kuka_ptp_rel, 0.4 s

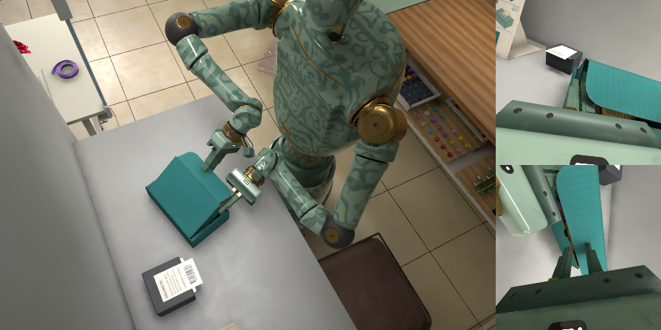R joints 105 9 -112 119 70 -97 51, 466 25 136, 68 13 -72, 70 13 70, 25. L joints 49 33 -86 121 5 -124 137, 495 150 102, 96 23 -18, 24 -97 5, 2. Torso joints 291. Base. Camera 688 478 1117, -30 -36 -88, -85 51 8

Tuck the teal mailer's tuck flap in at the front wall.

R: PTP_REL {A1 3.73, A2 1.68, A3 7.09, A4 -9.03, A5 21.99, A6 6.85, A7 -19.31}
R: GRIP(25.1)
L: PTP_REL {A1 -0.03, A2 -0.02, A3 0.00, A4 0.03, A5 -0.01, A6 -0.06, A7 0.00}
L: GRIP(0.2)
